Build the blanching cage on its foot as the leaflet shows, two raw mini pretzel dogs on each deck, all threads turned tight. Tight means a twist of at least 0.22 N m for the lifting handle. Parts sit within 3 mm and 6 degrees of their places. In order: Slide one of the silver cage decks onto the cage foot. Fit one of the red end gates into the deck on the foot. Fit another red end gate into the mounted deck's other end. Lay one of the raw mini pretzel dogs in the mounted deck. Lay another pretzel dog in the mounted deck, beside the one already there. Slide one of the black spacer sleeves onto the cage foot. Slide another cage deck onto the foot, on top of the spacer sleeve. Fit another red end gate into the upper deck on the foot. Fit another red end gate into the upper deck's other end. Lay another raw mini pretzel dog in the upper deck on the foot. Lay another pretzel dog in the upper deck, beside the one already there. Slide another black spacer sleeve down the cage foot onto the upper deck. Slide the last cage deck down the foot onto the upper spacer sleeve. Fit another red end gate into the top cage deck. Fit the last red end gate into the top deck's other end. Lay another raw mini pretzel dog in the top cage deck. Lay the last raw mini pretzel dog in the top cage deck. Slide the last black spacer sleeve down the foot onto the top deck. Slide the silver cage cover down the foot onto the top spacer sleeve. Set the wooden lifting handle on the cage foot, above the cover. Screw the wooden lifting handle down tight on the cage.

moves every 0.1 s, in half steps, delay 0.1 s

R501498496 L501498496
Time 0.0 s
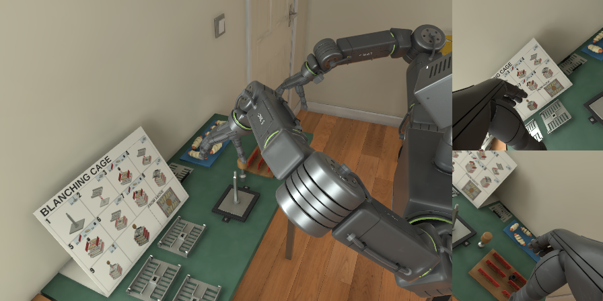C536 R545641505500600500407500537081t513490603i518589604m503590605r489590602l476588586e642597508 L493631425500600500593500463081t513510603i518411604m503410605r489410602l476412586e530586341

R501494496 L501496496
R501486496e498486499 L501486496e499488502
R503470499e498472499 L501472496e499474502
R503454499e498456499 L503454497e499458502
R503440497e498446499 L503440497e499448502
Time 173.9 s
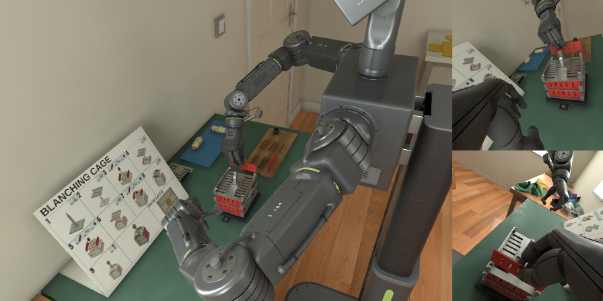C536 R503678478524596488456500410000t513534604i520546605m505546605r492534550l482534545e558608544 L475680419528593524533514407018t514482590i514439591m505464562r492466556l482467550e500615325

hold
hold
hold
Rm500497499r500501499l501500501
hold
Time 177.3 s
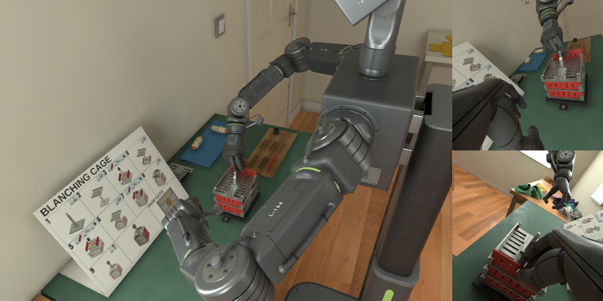C536 R503684478520597483457493410001t512533605i520546606m505546606r492535550l483534546e559614543 L475680419528593524533514407018t514482590i514439591m505464562r492466556l482467550e500615325

R503482499t500498500i500503500m500503500
R505470504502504501500t500497500i500503500m500503500
R519466525502520501500t500494500i500505500m500506500r500500502l500500501
R534470551503542499500r500498503e570460537
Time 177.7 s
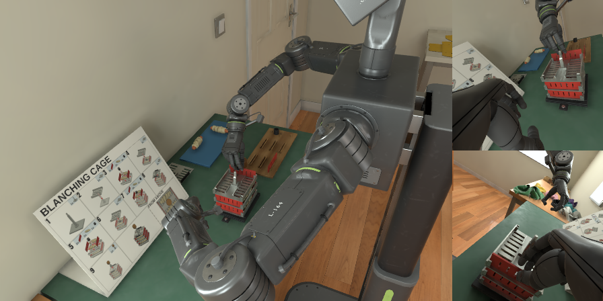C536 R503682478519597484456494411007t512530605i520549605m505549606r492535550l483534546e559613544 L475680419528593524533514407018t514482590i514439591m505464562r492466556l482467550e500615325

R554486574503564499500m500503500r500498503l500500501e603456546
R566502587501578498500r500499503l500500501e617456542
R575516587501586498500l500500501e629468536
R574522583499590496500l500500501e635490525
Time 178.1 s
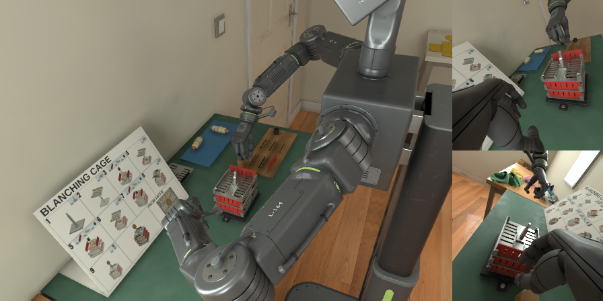C536 R510680489514597480429496430014t512526605i520553605m505553606r492533553l482534547e573606550 L475680419528593524533514407018t514482590i514439591m505464562r492466556l482467550e500615325

R573526578499592496500r500500501l500500501
R570526575499592496500r500500501l500500501
R570528575499592497500r500500501
R571528578501592498500
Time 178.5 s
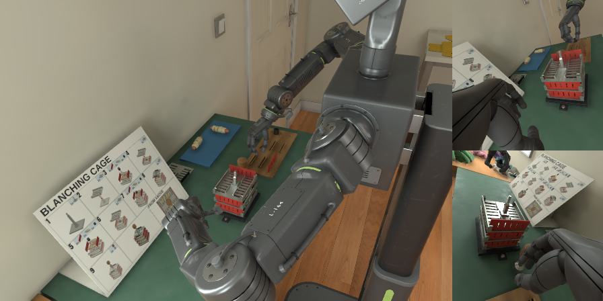C536 R521684502505597475404498472015t512526605i520553605m505553606r492533555l482534549e595606553 L475680419528593524533514407018t514482590i514439591m505464562r492466556l482467550e500615325

R572530582501592498500l500499501
R572532584501588498500
R565534578501578498500
R556532567501564498500
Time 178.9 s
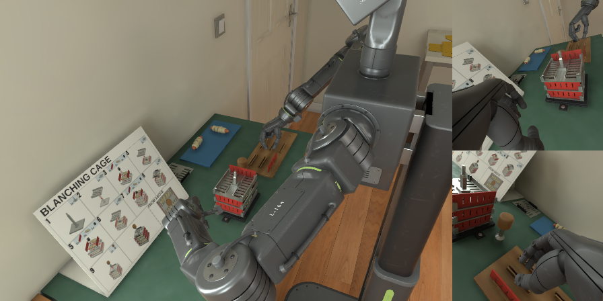C536 R532689514494597475402500520015t512526605i520553605m505553606r492533555l482533549e613608551 L476680419528593524533514407018t514482590i514439591m505464562r492466556l482467550e499615325

R538524544501544498500
R522512524
hold
hold
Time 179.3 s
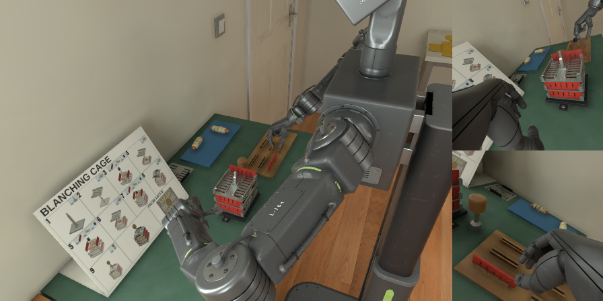C536 R538693521489597477410500543015t512526605i520553605m505553606r492533555l482533550e619607549 L475680419528593524533514407018t514482590i514439591m505464562r492466556l482467550e499615325

hold
hold
R490520478
R480540458
R476552450499498502500
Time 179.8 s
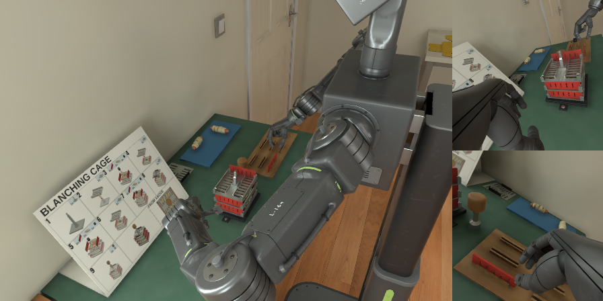C536 R537694520489597477410500543015t512526605i520553605m505553606r492533555l482533550e619608549 L476680419528593524533514407018t514482590i514439591m505464562r492466556l482467550e499615325

R481552456
R488544473e457534503
R497538484
R500524494
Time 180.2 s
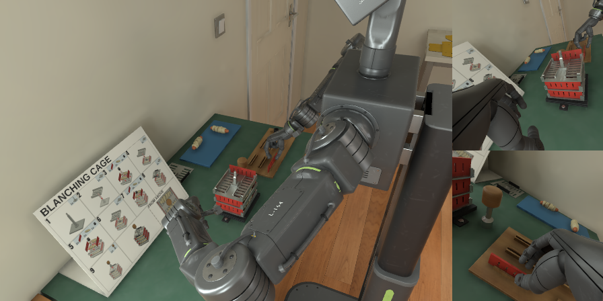C536 R534702514489597476409500543015t512526605i520553605m505553606r492533555l482533550e610615550 L475680419528593524533514407018t514482590i514439591m505464562r492466556l482467550e499615325

hold
hold
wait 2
Rt500503500i500497500m500496500
Rt500505500i500495500m500494500
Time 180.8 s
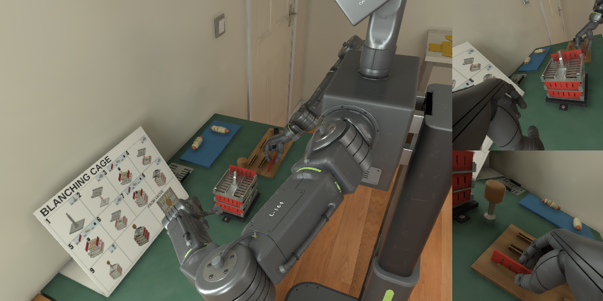C536 R534705514489597476409500542015t512526605i520553605m505553606r492533555l482533550e608617550 L475680419528593524533514407018t514482590i514439591m505464562r492466556l482467550e499615325

Rt500505500i500495500m500494500
Rt500505500i500494500m500494499
Rt500505500i500494500m500494500
Rt500505500i500494500m500495500
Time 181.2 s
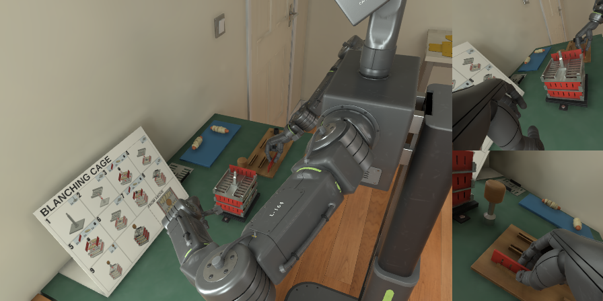C536 R534705514489597476409500542003t513531605i520547606m505547606r492533555l482533550e608617550 L475680419528593524533514407018t514482590i514439591m505464562r492466556l482467550e499615325

Rt500503499i499498499m500499499
Rt501507497i499497498m499497497r500501499l500500499
R502498501r500500498l501500498
R498482499t501509497i499496499m500495498r500500497
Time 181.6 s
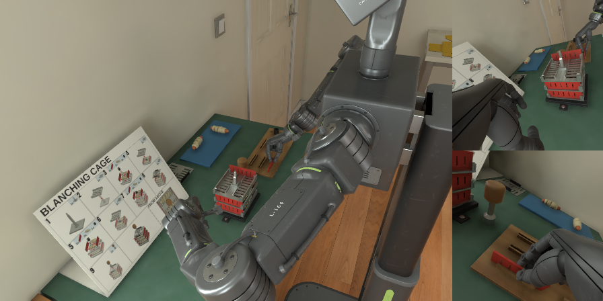C536 R534704514489597476409500543000t512532605i520545606m505545605r492534555l482533549e608617550 L475680419528593524533514407018t514482590i514439591m505464562r492466556l482467550e499615325

R494462494500494500500t501508498l501500498
R481436475500482500500
R465416451500464500500r500500498l500500498
R453402426500448500500
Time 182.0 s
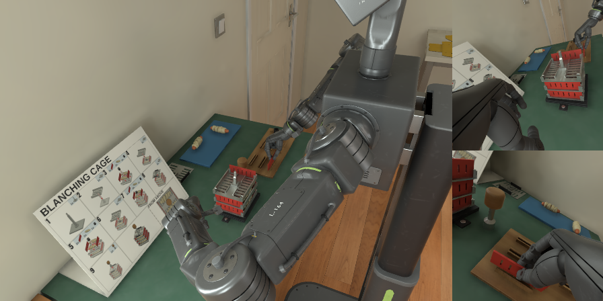C536 R533700513490597476408500540000t513533605i520545606m506544605r492534552l483533547e609615550 L475680419528593524533514407018t514482590i514439591m505464562r492466556l482467550e499615325

R444394406500434500500
R438394394500424500500
R434396386500416500500e393460514
R431402381500412500500r499501499l500501499e362448506
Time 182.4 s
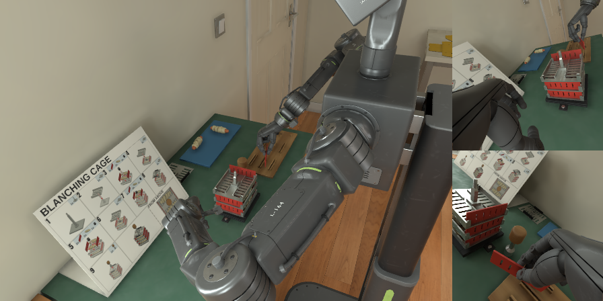C536 R525685500498597475401500510000t513533605i520545606m506544606r492533551l482533546e603611552 L475680419528593524533514407018t514482590i514439591m505464562r492466556l482467550e499615325

R428408378499410502500e340430494
R421420375500410500500e320424473 Le500500500
R415432374500412500500
R407456371500414500500
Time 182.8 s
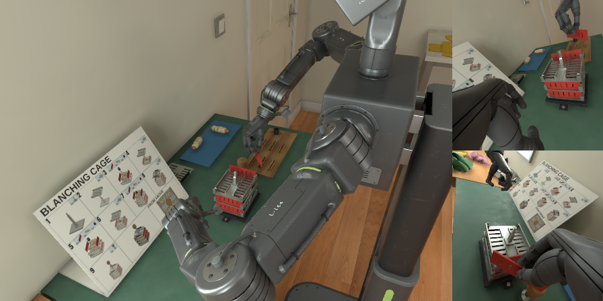C536 R514670482509597477407500463000t513533605i520545606m506544606r491534550l482534545e580602552 L475680419528593524533514407018t514482590i514439591m505464562r492466556l482467550e499615325

R403482372498416499500
R407520379497422501500
R419552394497430501500
R442574420495444503500
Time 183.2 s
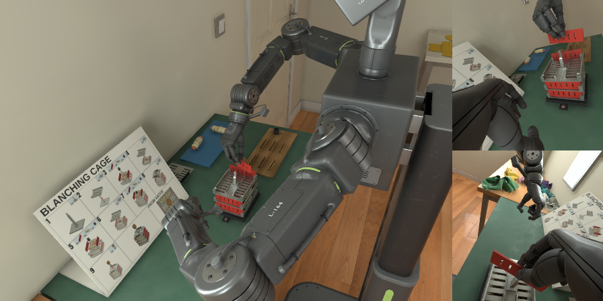C536 R499666463520597484433502426000t513533605i520545606m506544606r491534550l482534545e551598540 L475680419528593524533514407018t514482590i514439591m505464562r492466556l482467550e500615325

R463578446497456501500
R482558471497474501500
hold
R499512496499496502500
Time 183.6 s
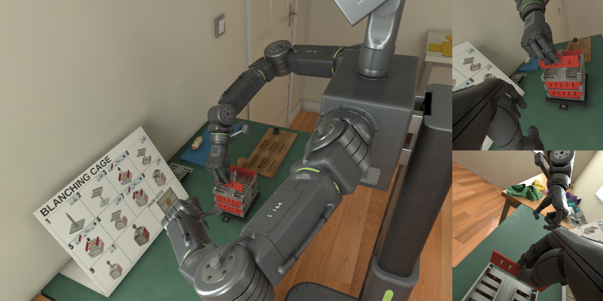C536 R491677452524596489456501410000t513533605i520545606m506544606r491534550l482534545e539612529 L475680419528593524533514407018t514482590i514439591m505464562r492466556l482467550e500615325

hold
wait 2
R502500501
hold
Rt501507498m499497499r500501500l501500501
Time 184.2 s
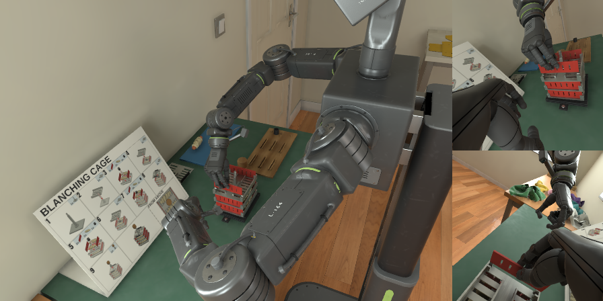C536 R491679452524597489458500409000t513533605i520545606m506544606r491534550l482534545e539613528 L475680419528593524533514407018t514482590i514439591m505464562r492466556l482467550e500615325

hold
hold
Rl501500501
hold
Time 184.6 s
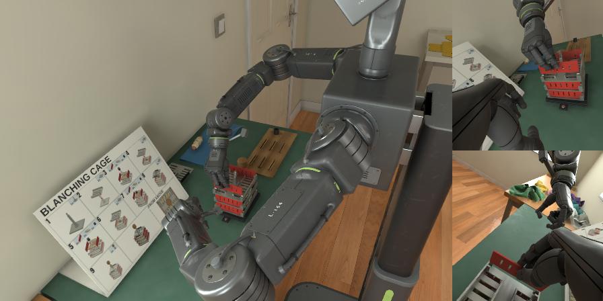C536 R491679452524597489458500409000t513533605i520545606m505545606r492535550l483534546e539613528 L475680419528593524533514407018t514482590i514439591m505464562r492466556l482467550e500615325

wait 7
R503498503
hold
hold
hold
R505502504495502503500
R504506506490504505500
R504510506490504505500
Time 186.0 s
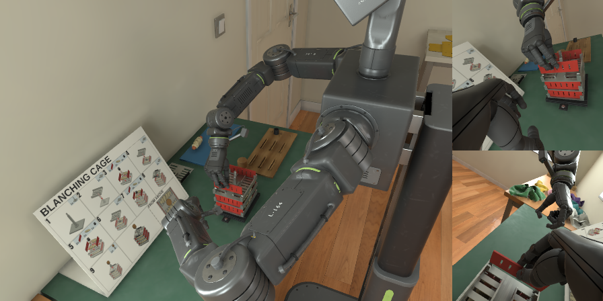C536 R491679452523597489457500410000t513533605i520545606m505545606r492535550l483534546e539613528 L475680419528593524533514407018t514482590i514439591m505464562r492466556l482467550e500615325

R504512506
R504512501e502504501
R502512501
R503512499
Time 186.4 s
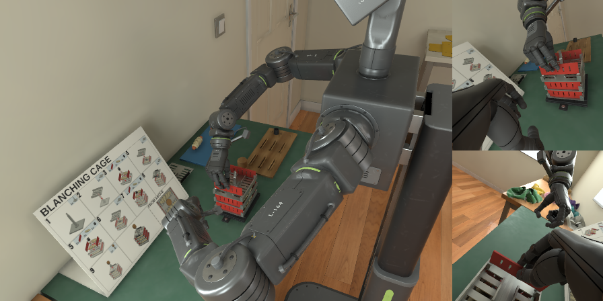C536 R491681453521596484456495410000t513533605i520545606m505545606r492535550l483534546e541616529 L475680419528593524533514407018t514482590i514439591m505464562r492466556l482467550e500615325

R502514501
R504514501
R504514501499500502500
R504510501
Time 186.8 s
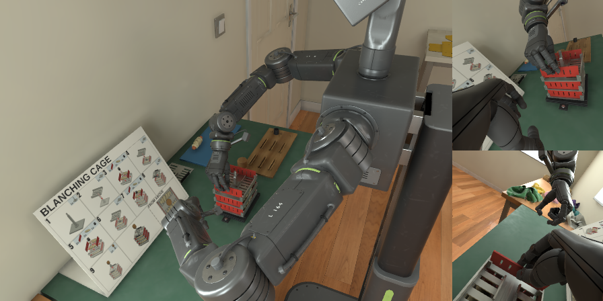C536 R491683452521596484456495410000t513533605i520545606m505545606r492535550l483534546e541617529 L475680418528593524533514407018t514482590i514439591m505464562r492466556l482467550e500615325

hold
R502502501
hold
hold
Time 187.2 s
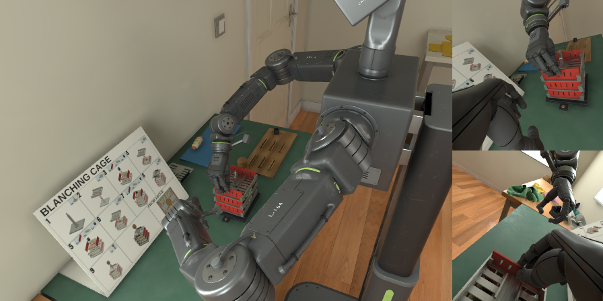C536 R491684452520597484456494410000t513533605i520545606m505545606r492535550l483534546e541618529 L475680419528593524533514407018t514482590i514439591m505464562r492466556l482467550e500615325

hold
Rt501504499i500498499m500498499
R504496501t501500500i500499500m500499500
Rt500499500i500501500m500501500
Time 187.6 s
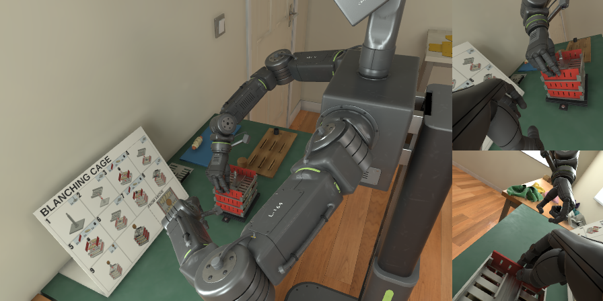C536 R491685452520597484456494410000t513532605i520545606m506545606r492535550l483534546e541618529 L475680419528593524533514407018t514482590i514439591m505464562r492466556l482467550e500615325

R504494501t500498500i500502500m500502500
R502484501t500498500i500503500m500503500
R501470504500504500500t500497500i500503500m500503500
R495454522500518500500t500494500i499508500m500507500r500500502l500500501
